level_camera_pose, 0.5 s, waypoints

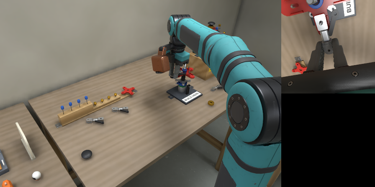R 158 518 864, -1 100 0, 63 1 -77, 17. Camera 1499, 1 59 81, 100 -2 0
R539629466499600500563501423017

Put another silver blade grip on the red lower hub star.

R539629466500600500564500423032
